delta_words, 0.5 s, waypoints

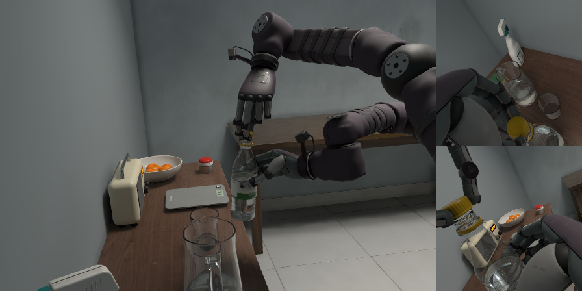R 44 338 886, -91 41 3, -2 -12 99, 50, tips 16 9 140, 21 73 141, 4 75 140, -12 72 135, -28 72 120. L 56 220 872, -9 99 10, 34 -7 94, 23, tips 14 -22 140, 24 -61 140, 6 -59 140, -9 -36 57, -23 -36 51. Camera 1358, -2 27 96, 100 6 0

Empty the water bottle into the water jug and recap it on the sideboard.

R left 33 up 12 near 45 tipaway 10 ccw 5 tipright 3 close 15t500529495i499484496m500492498r500496500l500500500 L right 12 up 42 near 20 cw 2 tipleft 1 close 16t502481495i498514495m500507497r500500500l500500500
